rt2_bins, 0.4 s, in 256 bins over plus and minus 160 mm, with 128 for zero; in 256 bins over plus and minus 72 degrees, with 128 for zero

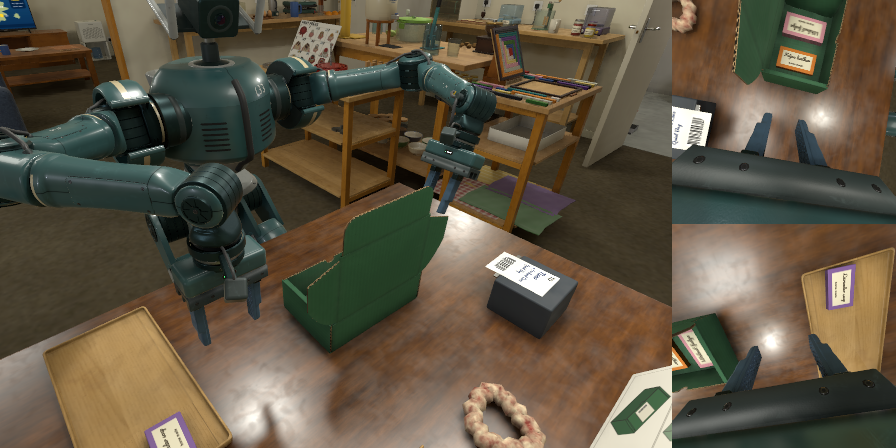R 518 -271 884, -2 0 -100, -5 -100 0, 67. L 533 197 911, 1 -43 -90, -100 3 -2, 34. Base. Camera 910 -438 1314, -61 58 -54, 68 73 2

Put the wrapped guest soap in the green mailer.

0 141 57 115 129 129 125 90 128 128 128 128 128 128 177 128 128 128
